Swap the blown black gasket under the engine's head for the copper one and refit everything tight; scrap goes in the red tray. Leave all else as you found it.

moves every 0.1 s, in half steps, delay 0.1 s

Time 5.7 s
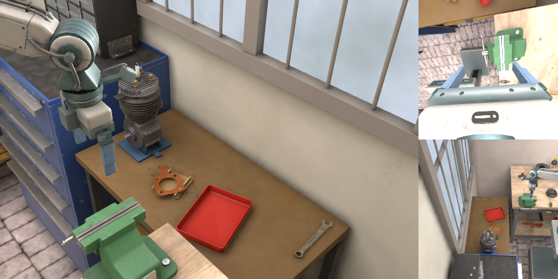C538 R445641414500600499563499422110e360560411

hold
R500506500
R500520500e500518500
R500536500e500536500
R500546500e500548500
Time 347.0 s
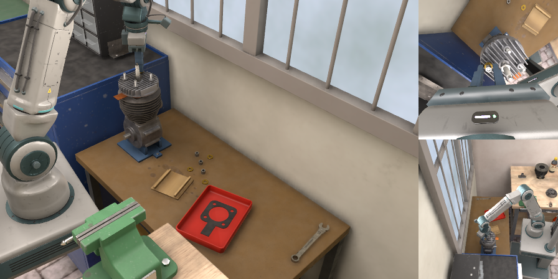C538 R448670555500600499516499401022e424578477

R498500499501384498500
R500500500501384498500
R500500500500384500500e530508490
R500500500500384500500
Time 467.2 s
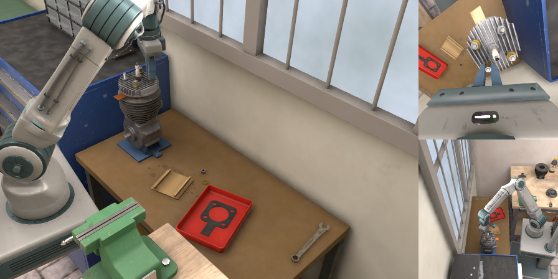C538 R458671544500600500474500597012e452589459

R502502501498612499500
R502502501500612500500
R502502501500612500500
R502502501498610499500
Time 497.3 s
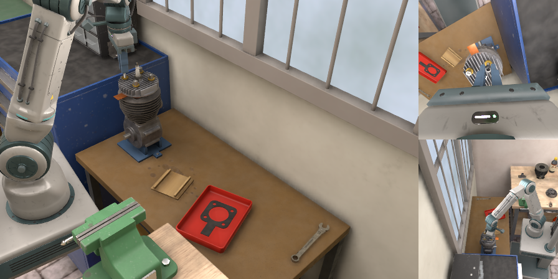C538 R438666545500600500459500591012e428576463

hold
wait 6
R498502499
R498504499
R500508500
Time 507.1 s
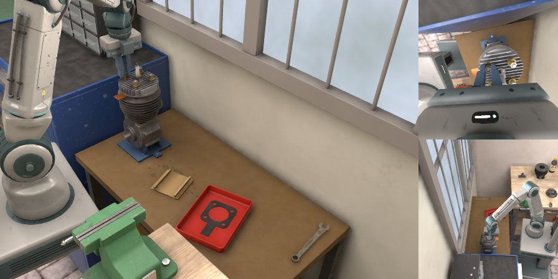C538 R438670546500600500580499560012e418574468

R501502496499618502500
R501502496499618502500
R499502497497618501500
R499502497499618504500
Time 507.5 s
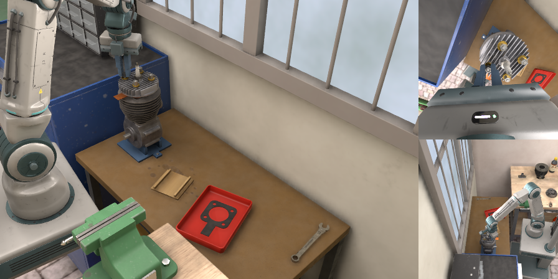C538 R438670546501600501596499472012e415574469

R499502497499618504500
R499502497499618502500
R499502497499618502500
R499502497499618504500
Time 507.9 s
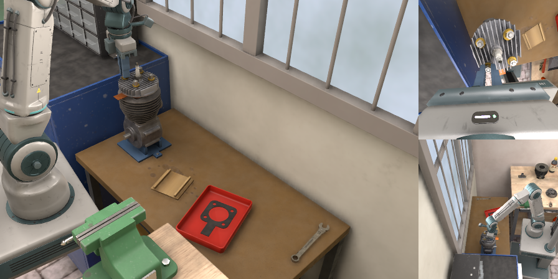C538 R438670545501600501543500410012e412573470

R499502497499618504500
R498502499499618502500
R498502499499618502500
R498502499499618502500
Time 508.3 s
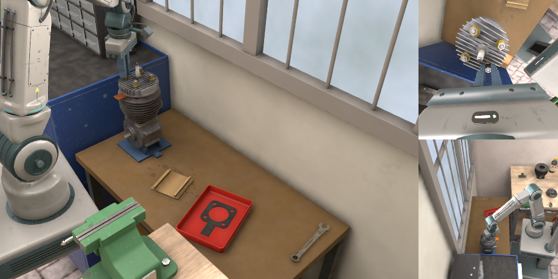C538 R438670545500600500472500404012e411573470

R500502500499618502500
R500502500499610502510
R500502500499572502500
hold
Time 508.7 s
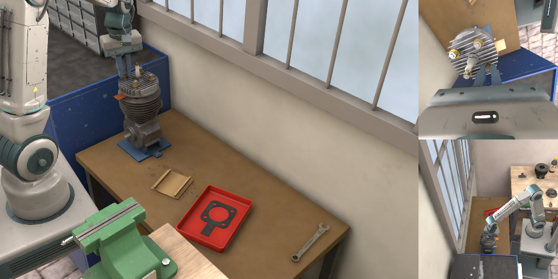C538 R438670545500600500407500464020e409573471

hold
R500500500500492500500
R500500500500458500500e510500497
R500500500500418500500
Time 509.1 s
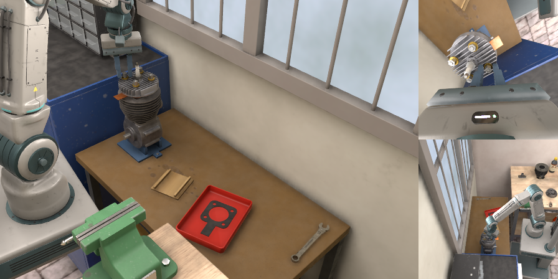C538 R438670545500600500403500474022e409573471

R500498500500394500500
R500500500503390499500
R500500500503390499500
R500500500500390500500
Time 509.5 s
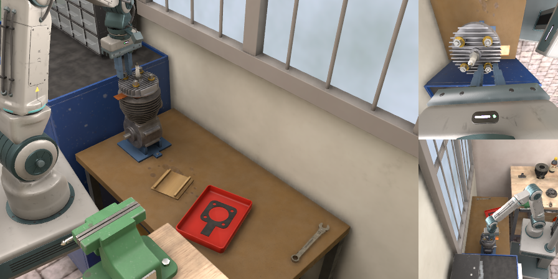C538 R438670545500600500439500421022e411573471

R500500500500390500500
R500500500500390500500
R501500498501390498500
R500500500500390500500
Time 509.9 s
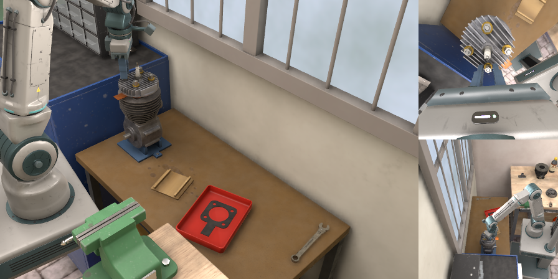C538 R438670545500600500512500401022e412573470

R500500500500390500500
R500500500502390501500
R498500499502388501500e516502493
R500500500500388500500
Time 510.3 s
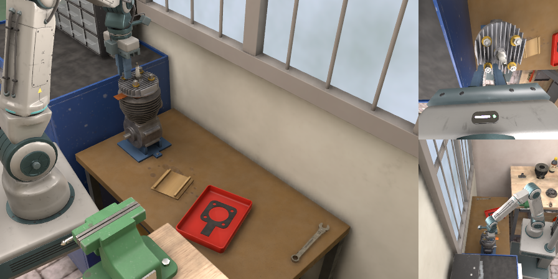C538 R438670545500600500578500437022e414573469

R502500501501390498500
R500500500503390499500
R498500499502390501500
R501500498500390500500
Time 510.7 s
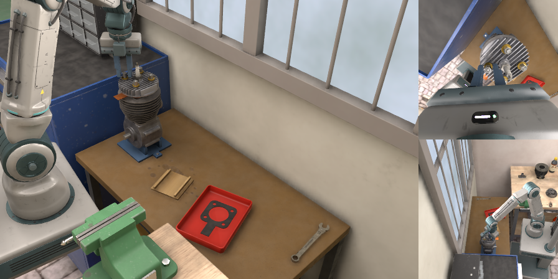C538 R438670545500600500599500511022e417574468

R500500500500390500500
R500498500501390498500e523504492
R500500500501390498500
R501500498502390501500
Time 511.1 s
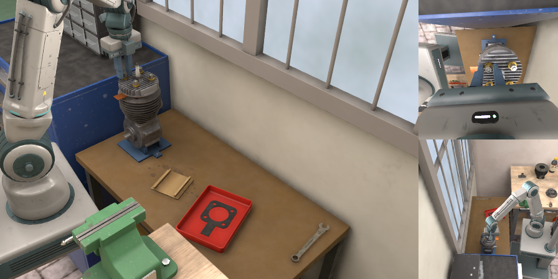C538 R438670545500600500571500571022e420575467

R498500499502390501500
R500500500500390500500
R500500500500390500500
R500500500502390501500
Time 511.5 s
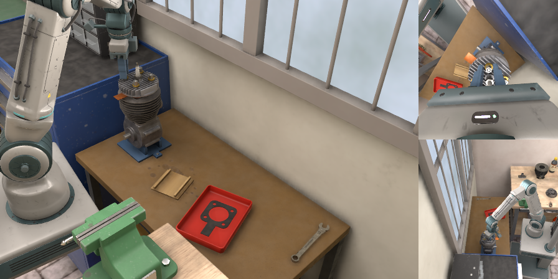C538 R437670545500600500501500600022e426576466

R501500498503390499500
R501500498501398498500
R500500500500434500500
R500500500500474500500
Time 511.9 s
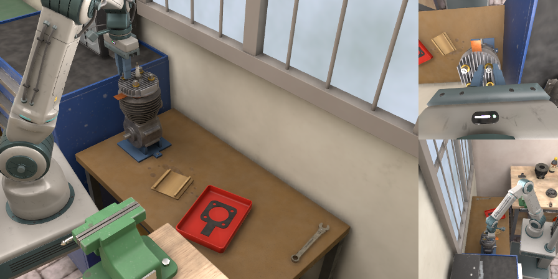C538 R438670545500600500425500566022e433579464

hold
R500500500500500500478
hold
hold
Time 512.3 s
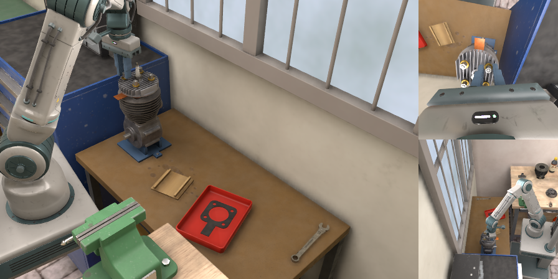C538 R438670545500600500418500557020e435579463

hold
hold
hold
R500500500500542500500
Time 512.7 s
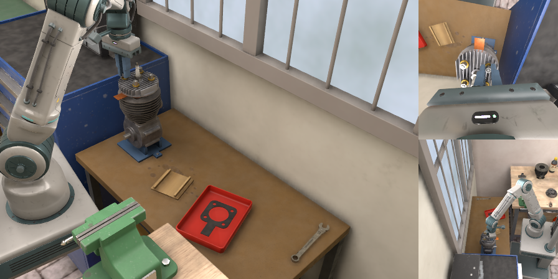C538 R438670545500600500418500557012e435579463

R500500500500586500500
R500500500499610502500
R502500501499612502500
R503500499499610502500
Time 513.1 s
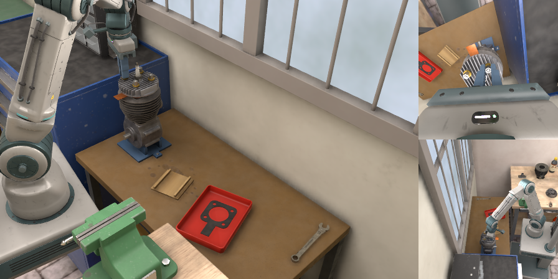C538 R437670545500600500462500592012e429577465

R503500499498610499500
R503500499497610501500
R503500499499610502500
R503500499498610499500
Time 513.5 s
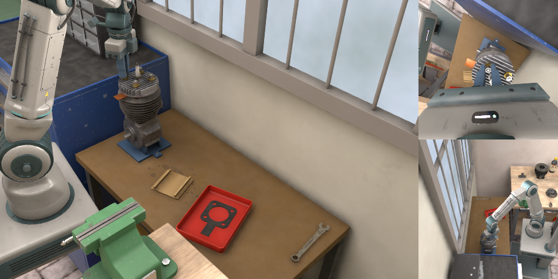C538 R437670546500600500537500593012e422575467

R501500496498610499500
R501500496497610501500
R501500496497610501500
R501500496497610501500
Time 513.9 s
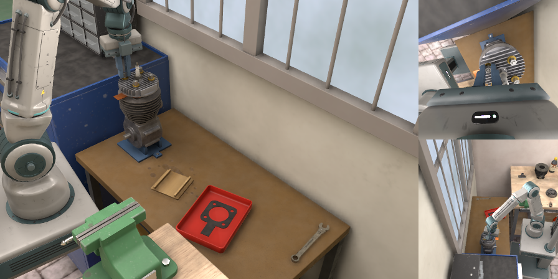C538 R438670546500600500592500540012e418574468

R501500496497610501500
R500500496499610502500
R500500496499610502500
R500500496499610504500
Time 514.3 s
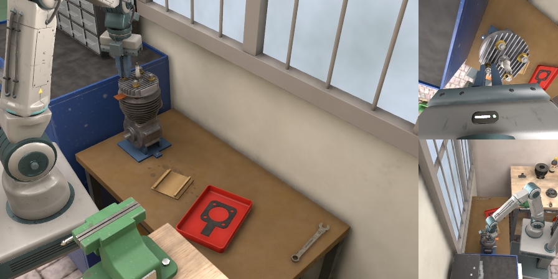C538 R438670546501600501593500464012e415573469

R500500496499610504500
R499500497499610504500
R499500497499610502500
R499500497499610502500
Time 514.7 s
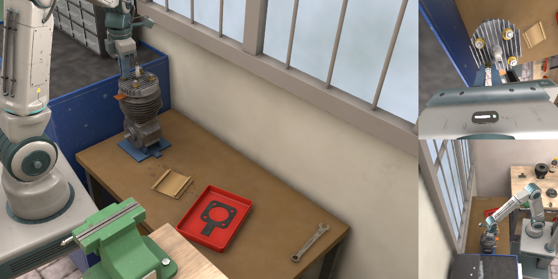C538 R438670545501600501542500409012e413573470

R499500497499610504500
R498500499499610504500
R498500499499610502500
R498500499499610502500
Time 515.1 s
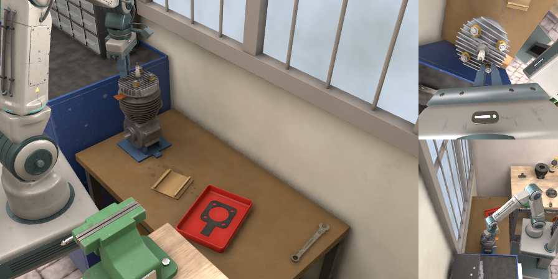C538 R438670545500600500466500406012e411573471

R498500499499610502500e500500500
R498500499499610502500
R500500500499602502510
R499500502499566502500
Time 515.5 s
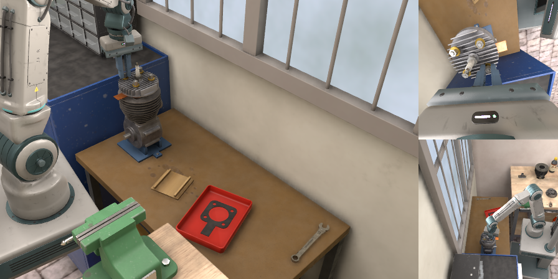C538 R438671545500600500410501457012e410573471

R499500502499528502500
hold
R501500498500492500500
R501500498500456500500
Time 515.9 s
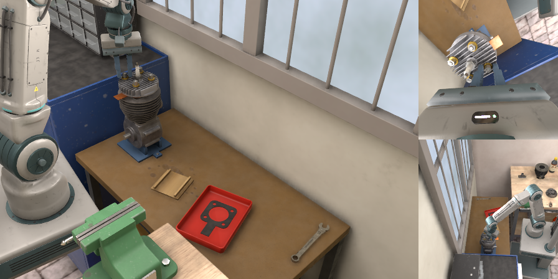C538 R438671545500600500403500476022e410573471

R500500500500418500500
R500500500501394498500
R500500500503390499500
R500500500502390501500
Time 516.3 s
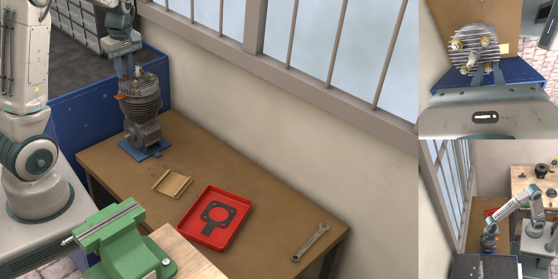C538 R438671545500600500432500427022e411573471

R500500500500390500500
R500500500500390500500
R500500500501390498500
R501500498501390498500
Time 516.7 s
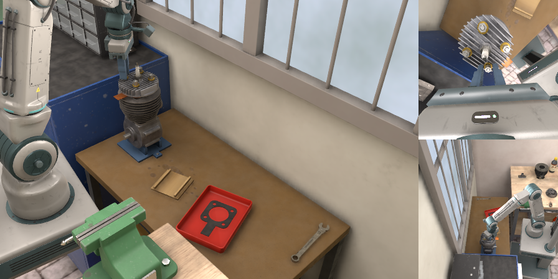C538 R437671545500600500502500400022e412573470

R501500498500390500500
R500500500500390500500
R500500500502390501500e517502494
R500500500502390501500
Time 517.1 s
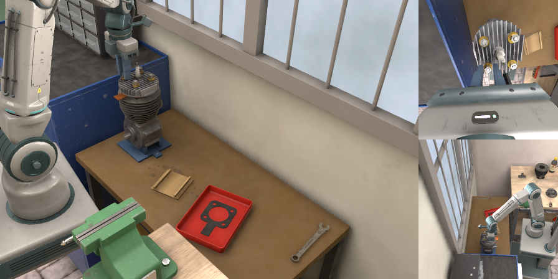C538 R438671545500600500565500424022e413573470

R501500498500390500500
R500500500501388498500
R499500502501390498500
R500500500500390500500
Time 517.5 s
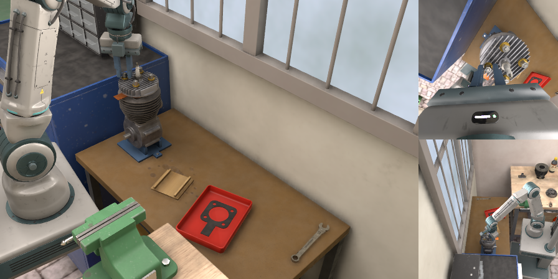C538 R438671545500600500600500501022e417574469

R500500500500390500500
R500500500502390501500
R501498498502390501500
R501500498500390500500
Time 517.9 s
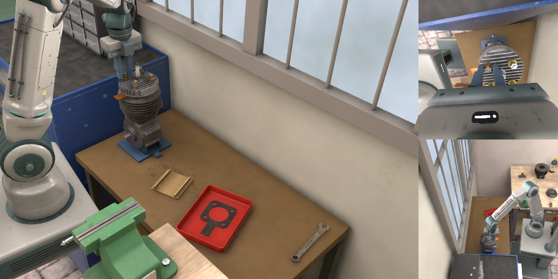C538 R438671545500600500577500563022e419574468

R500500500501390498500
R500500500503390499500e530508490
R498498499502390501500
R501500498500390500500
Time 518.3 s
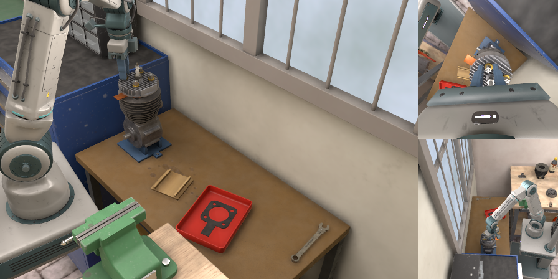C538 R438671545500600500501500600022e424575466

R500500500500390500500
R500500500502390501500
R501500498502398501500
R500500500501434498500
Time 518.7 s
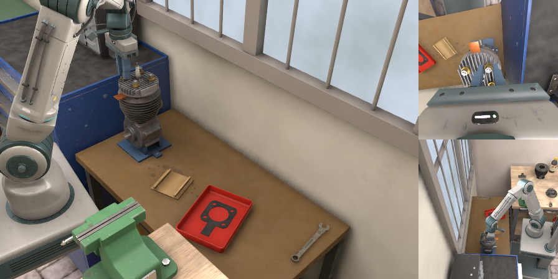C538 R438671545500600500438500578022e432578464

R500500500501472498500
hold
R501500498499500502478
R500500500
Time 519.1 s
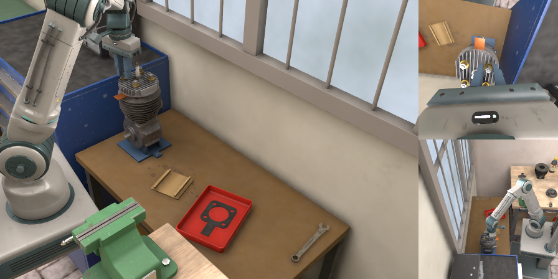C538 R438671545500600500417500556020e435579463

hold
hold
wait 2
R502500501500544500500
R502500501500586500500
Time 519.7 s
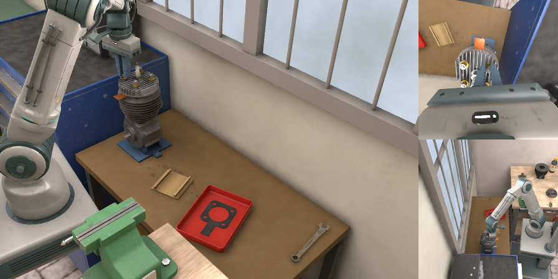C538 R438671545500600500417500556012e435579463

R502500501500610500500
R502500501500612500500
R503500499498612499500
R503500499497610501500
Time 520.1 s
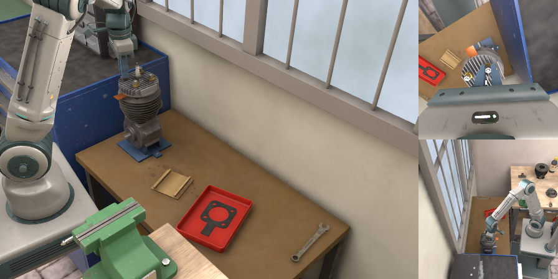C538 R437671545500600500471500596012e427576465

R503500499497610501500
R503500499498612499500
R503500497498612499500
R503500497498612499500
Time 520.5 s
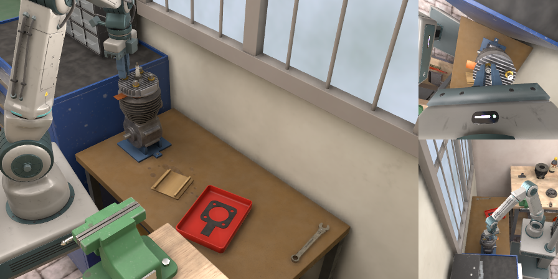C538 R437671546500600500546500589012e421575467

R501500496497610501500
R501500496497610501500
R501500496497610501500
R501500496497612501500
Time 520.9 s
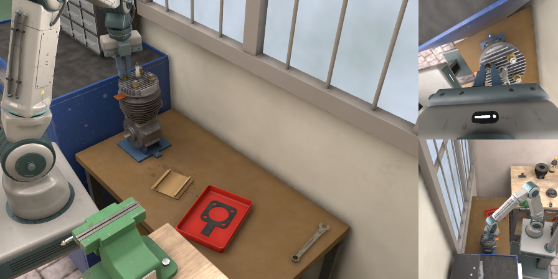C538 R438671546500600501595500532012e417574468

R500500496497612501500
R500500496497612501500
R500500496499610504500
R500502496499610504500
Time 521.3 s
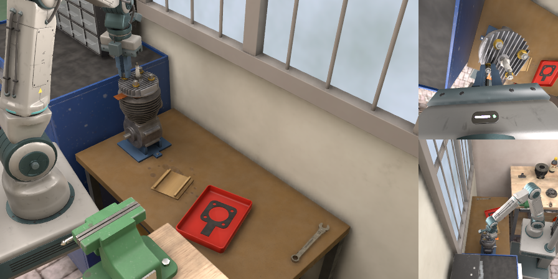C538 R438671546501600501589499455012e414573469

R499502497499610504500
R499502497499610504500
R499502497499610504500
R499500497499610502500
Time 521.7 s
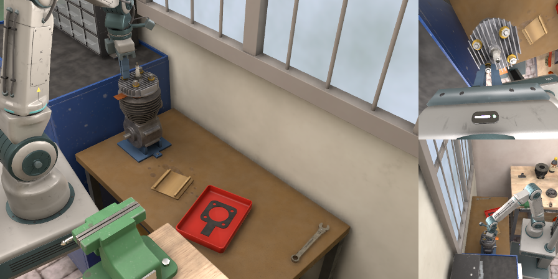C538 R438671546501600500542500409012e412573470

R498500499499612502500
R498500499499612502500
R498502499499610502500
R498502499499610502500
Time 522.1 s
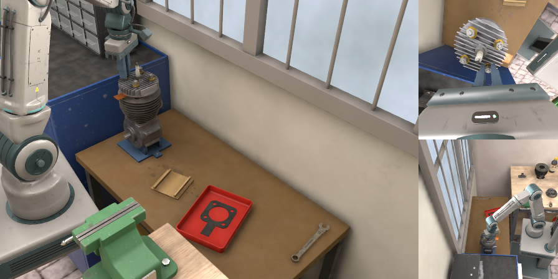C538 R438671545501600500466500406012e410573471

R498502499499610502500
R499502502499602502510
R499502502499566502500
R500500500499528502500
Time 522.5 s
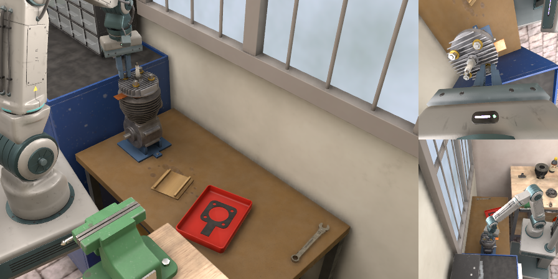C538 R438671545501600500410501457012e409573471

hold
R500498500500492500500
R500500500500452500500e510500495
R500500500502410501500
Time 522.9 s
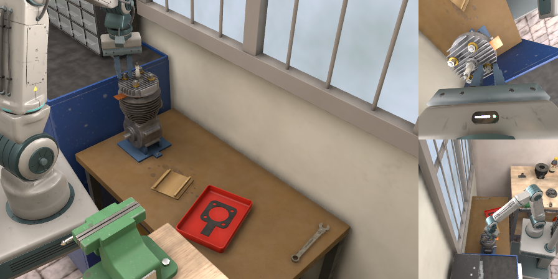C538 R438671545500600500403500475022e409573472

R503500499502388501500
R500500500503384499500
R499500502501382498500
R500500500501382498500
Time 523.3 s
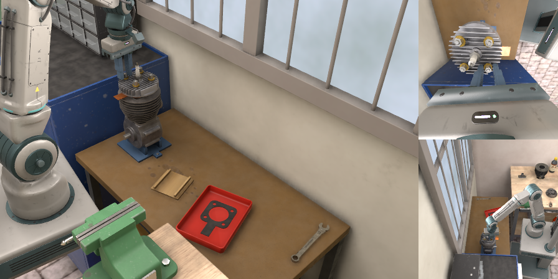C538 R438671545500600500443500418022e411573471

R501500498500382500500
R501500498500382500500
R500500500500382500500
R500500500500382500500
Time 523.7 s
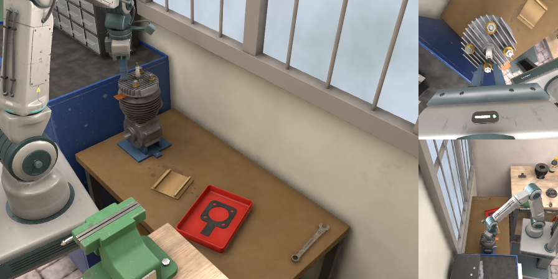C538 R438671545500600500512500401022e413573470

R500500500502382501500
R500500500502382501500
R500500500503382499500
R500500500501382498500e517502494
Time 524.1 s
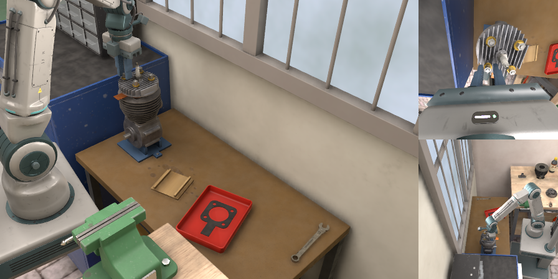C538 R438671545500600500581500442022e415574470

R500498500501382498500
R500500500500384500500
R500500500500384500500
R500500500500382500500
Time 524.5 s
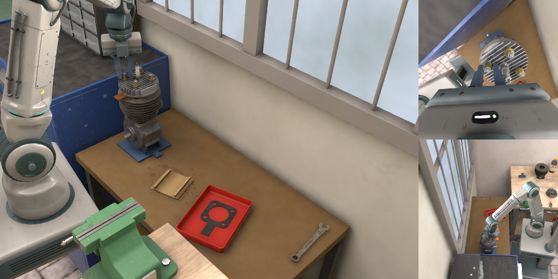C538 R438671545500600500598500521022e418574468

R501500498503382499500
R501500498502382501500
R500500500500382500500
R500500500500382500500e531510491
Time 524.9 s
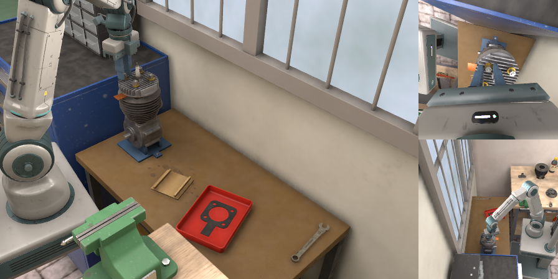C538 R438671545500600500551500586022e421575467

R498500499503382499500
R501500498502382501500
R500500500502382501500
R502500501500390500500
